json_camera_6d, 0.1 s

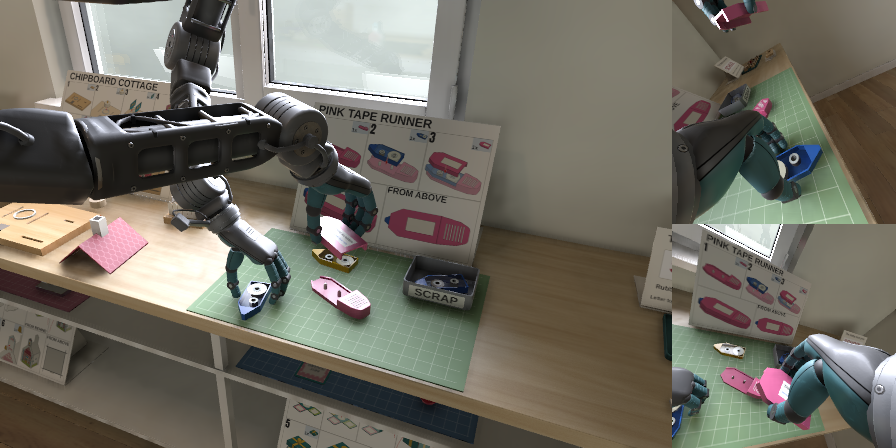R -3 8 788, -8 83 55, 76 -31 57, 45, tips 16 14 124, 21 74 125, 4 74 125, -12 73 121. L -150 129 944, -4 92 39, -98 -11 16, 56, tips 15 -11 124, 21 -82 126, 4 -82 125, -13 -83 121. Base. Camera 593, 2 -87 -48
{"right": {"position": [-0.003, 0.008, 0.788], "rotation": [-0.644, -0.468, 0.605, 0.761, -0.308, 0.571], "gripper": 0.045, "thumb": [0.016, 0.014, 0.124], "index": [0.021, 0.074, 0.125], "middle": [0.004, 0.074, 0.125], "ring": [-0.012, 0.073, 0.121]}, "left": {"position": [-0.150, 0.129, 0.944], "rotation": [-0.184, 0.379, -0.907, -0.982, -0.106, 0.155], "gripper": 0.056, "thumb": [0.015, -0.011, 0.124], "index": [0.021, -0.082, 0.126], "middle": [0.004, -0.082, 0.125], "ring": [-0.013, -0.083, 0.121]}, "base": [0.000, 0.000, 0.000]}

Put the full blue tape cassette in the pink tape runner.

{"right": {"position": [-0.003, 0.008, 0.788], "rotation": [-0.644, -0.469, 0.605, 0.761, -0.308, 0.571], "gripper": 0.030, "thumb": [0.016, 0.038, 0.120], "index": [0.021, 0.061, 0.122], "middle": [0.004, 0.067, 0.123], "ring": [-0.012, 0.069, 0.121]}, "left": {"position": [-0.149, 0.130, 0.944], "rotation": [-0.184, 0.379, -0.907, -0.982, -0.106, 0.155], "gripper": 0.054, "thumb": [0.015, -0.014, 0.124], "index": [0.021, -0.080, 0.126], "middle": [0.004, -0.080, 0.125], "ring": [-0.013, -0.080, 0.121]}, "base": [0.000, 0.000, 0.000]}
